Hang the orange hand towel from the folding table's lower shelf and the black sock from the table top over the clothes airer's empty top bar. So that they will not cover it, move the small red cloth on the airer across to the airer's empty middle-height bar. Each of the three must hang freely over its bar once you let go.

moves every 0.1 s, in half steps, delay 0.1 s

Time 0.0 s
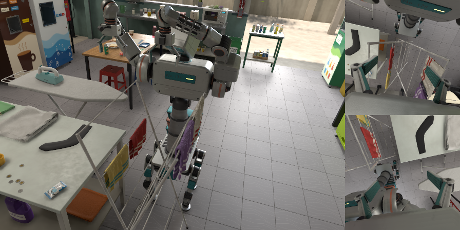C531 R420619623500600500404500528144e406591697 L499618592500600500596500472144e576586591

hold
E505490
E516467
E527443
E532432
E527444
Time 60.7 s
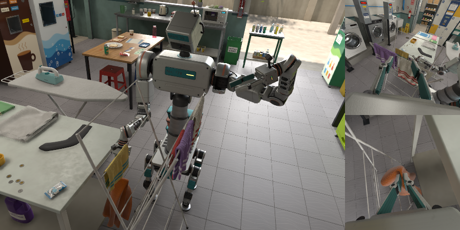C531 R435779535483585451405499532008e466739647 L586611517410541483484507599060e669649577

hold
hold
hold
hold
hold
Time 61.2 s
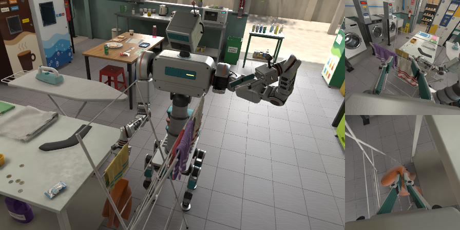C531 R435779535483585451405499532008e466739647 L586611517410541483484507599060e669649577

hold
hold
hold
hold
hold
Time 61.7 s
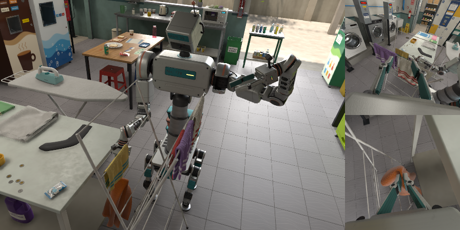C531 R435779535483585451405499532008e466739647 L586611517410541483484507599060e669649577

hold
hold
hold
hold
hold
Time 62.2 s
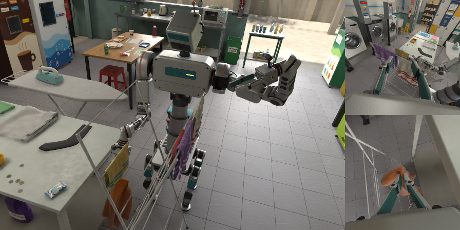C531 R435779535483585451405499532008e466739647 L586611517410541483484507599060e669649577

hold
hold
hold
hold
hold
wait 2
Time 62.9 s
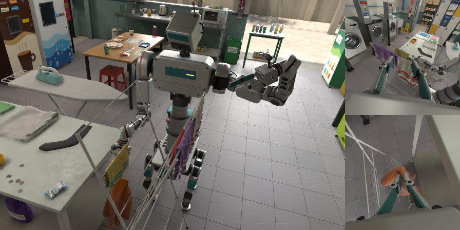C531 R435779535483585451405499532008e466739647 L586611517410541483484507599060e669649577

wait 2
R492478497493496494500
R481454493486492489500
R469426490476486482500 L500500500
R462406489471482476500
R457394489465480472500
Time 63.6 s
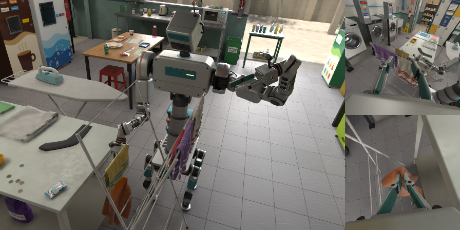C531 R433773534489583445404506528008e463740648 L586611517410541483484507599060e669649577

R455388488464478470500
R455386488464478470500
R455384488464478470500
R456380490468478469500
R457372493471478467500
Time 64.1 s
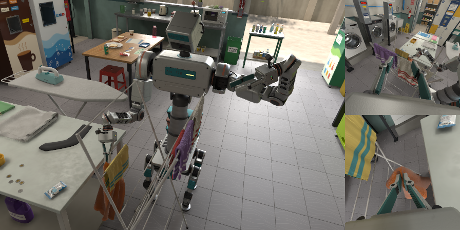C531 R423750531514567427405530510008e451739648 L586611517410541483484507599060e669649577

R462366498480478463500e411464464
R468362502490478460500e404454459
R475360507501480460500e391440456
R482360513513480461500e379426459
R484360518520480462500e376414465
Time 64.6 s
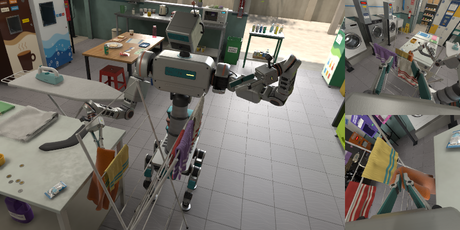C531 R415722531540551423416554492008e431731641 L586611517410541483484507599060e669649577

R485360520522482461500e378404471
R481360522521486459500e391402478
R477360522519492460500e405406485
R469360523516498459500e421414492
R464362521512504459500e435424497
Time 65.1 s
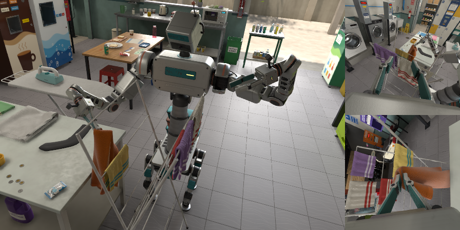C531 R411692535561547436435576493008e406711634 L586611517410541483484507599060e669649577

R458362519507510459500e447434500
R456364518505514458500e457444502
R455364517502516462500e463446502
R458362515500514462500e469446499
R466360512500512467500e474442492
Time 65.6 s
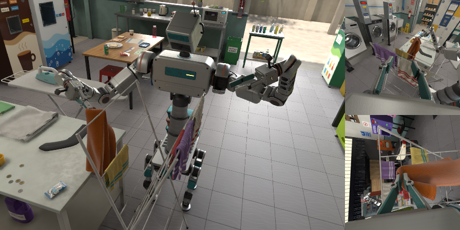C531 R402663539568533435459591503008e394696634 L586611517410541483484507599060e669649577

R472358506498510468500e478440486
R481358502496508473500e484436479
R488356497495506476500e490432474
R496356495494504478500e495428469
R501356493493502479500e499424465
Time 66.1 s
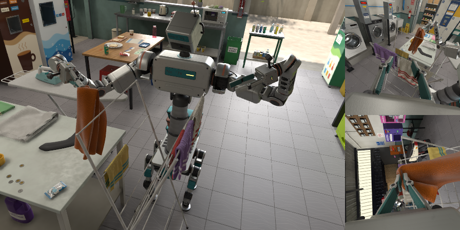C531 R397633540569518430479598504007e389682631 L586611517410541483484507599060e669649577

R507356490492500482500e506420462
R508356488490500483500e509416463
R508356488491500485500e513410465
R508356489491500485500e515406466 Le501502502
R507354490491500485500e520400471
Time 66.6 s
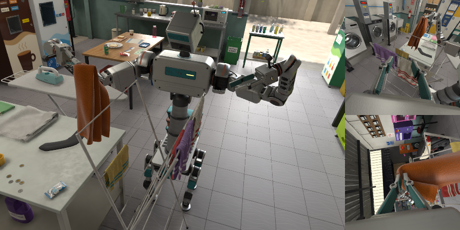C531 R397603538571505430491600499007e390663623 L586611517410541483484507599060e669649577

R508356489491500485500e524398476
R510356489490500483500e526396481
R516358486492500482500e533396487
R529362482492502484500e540400486
R547370478493502485500
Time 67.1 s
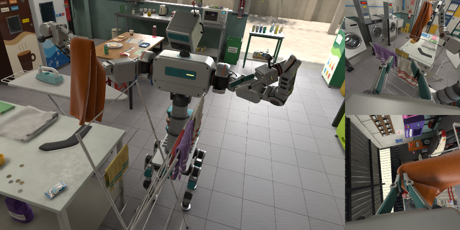C531 R400572536572494431502600493007e395639618 L586611517410541483484507599060e669649577

R572388471492502488500
R594408465493502490500
R614436460494500492500
R625458460
R631476459
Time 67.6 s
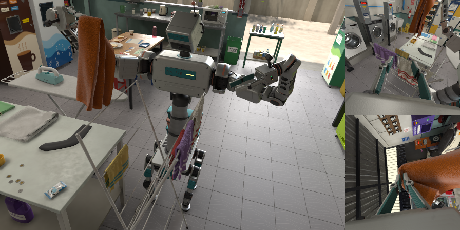C531 R415549530571486431510599489007e405625613 L586611517410541483484507599060e669649577

R630486462498500496500
R611492468
R586496476
R550496488
hold
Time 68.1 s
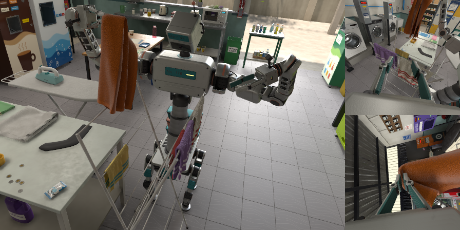C531 R440546522571484431511599489007e414629604 L587611517410541483484507599060e669649577

R506500499
hold
hold
hold
hold
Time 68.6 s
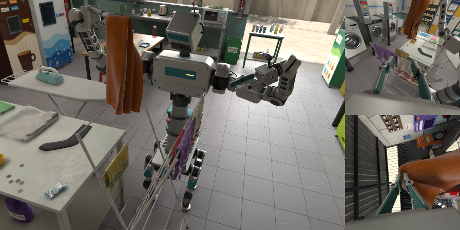C531 R443546521571484431511599489007e415630603 L587611517410541483484507599060e669649577

hold
hold
hold
hold
hold
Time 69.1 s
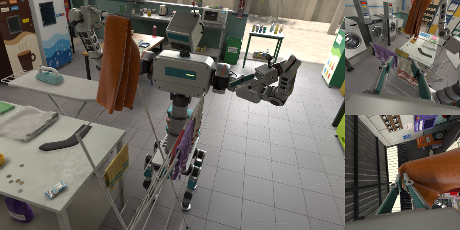C531 R443546521571484431511599489007e415630603 L586611517410541483484507599060e669649577

hold
hold
hold
hold
hold
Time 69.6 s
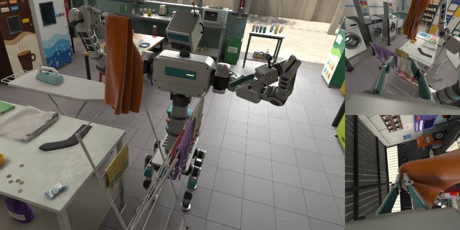C531 R443546521571484431511599489007e415630603 L587611517410541483484507599060e669649577

hold
hold
hold
hold
hold
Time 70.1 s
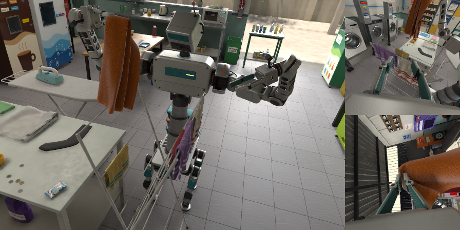C531 R443546521571484431511599489007e415630604 L586611517410541483484507599060e669649577

hold
hold
hold
hold
hold
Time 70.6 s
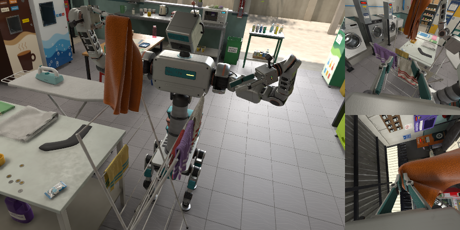C531 R443546521571484431511599489007e415630604 L586611517410541483484507599060e669649577

hold
hold
hold
hold
hold
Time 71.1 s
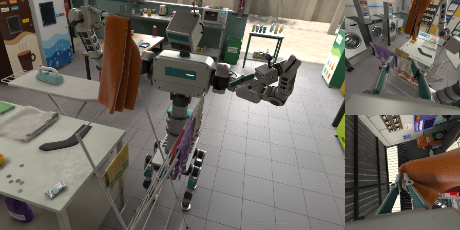C531 R443546521571484431511599489007e415630604 L586611517410541483484507599060e669649577

hold
hold
hold
hold
hold
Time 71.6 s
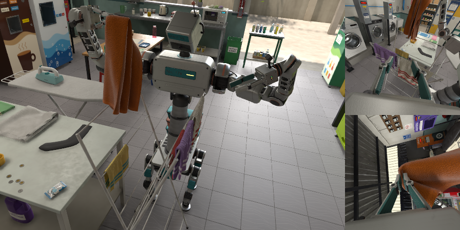C531 R443546521571484431511599489007e415630604 L586611517410541483484507599060e669649577

hold
hold
hold
hold
hold
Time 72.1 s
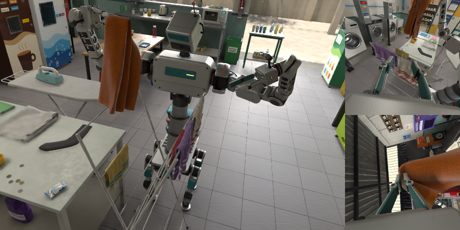C531 R443546521571484431511599489007e415630604 L586611517410541483484507599060e669649577

hold
hold
hold
hold
hold
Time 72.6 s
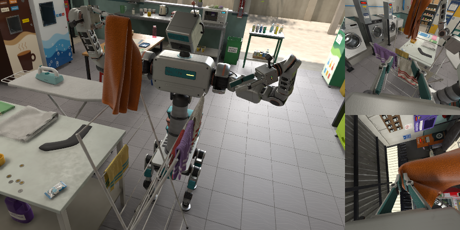C531 R443546521571484431511599489007e415630604 L586611517410541483484507599060e669649577

hold
hold
hold
hold
hold
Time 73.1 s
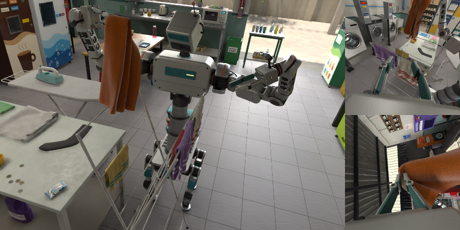C531 R443546521571484431511599489007e415630604 L586611517410541483484507599060e669649577

hold
hold
hold
hold
hold
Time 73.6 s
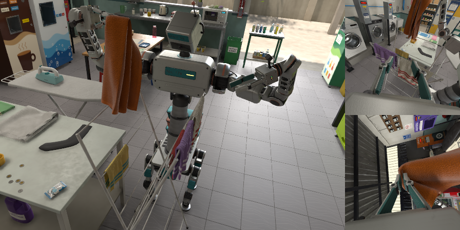C531 R443546521571484431511599489007e415630604 L586611517410541483484507599060e669649577

hold
hold
hold
hold
hold
